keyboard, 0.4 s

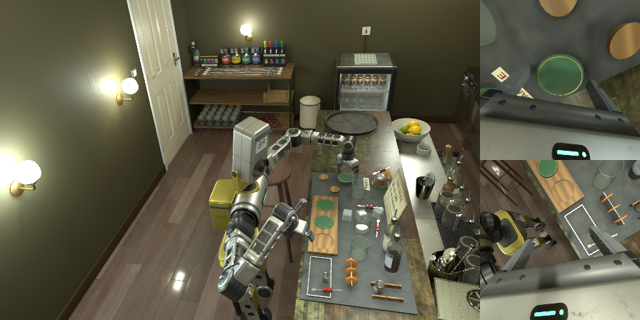R 136 1026 1062, 27 87 42, 84 0 -54, 110. L 478 1215 1670, 0 100 0, -54 0 84, 110. Base. Camera 1249, -4 54 84, 100 8 0

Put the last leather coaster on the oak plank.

L> f2
